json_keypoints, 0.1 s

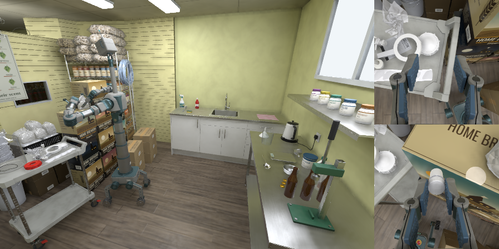R 478 -156 368, 67 16 -72, 24 -97 0, 22. L 441 198 373, 66 -25 -71, -35 -94 0, 49. Base. Camera -790 1908 856, -2 -94 -34, -100 2 0
{"right": {"points": [397.2, -175.3, 454.9, 472.9, -135.1, 368.2, 483.1, -176.2, 368.4]}, "left": {"points": [362.4, 227.8, 458.0, 429.2, 165.8, 372.7, 453.5, 230.5, 372.7]}, "base": [0.0, 0.0, 0.000]}

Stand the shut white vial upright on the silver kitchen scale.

{"right": {"points": [397.2, -176.7, 454.7, 475.5, -147.1, 368.2, 480.5, -166.9, 368.3]}, "left": {"points": [362.5, 226.6, 458.1, 429.3, 164.5, 372.9, 453.6, 229.2, 372.8]}, "base": [-2.3, 2.1, 0.009]}
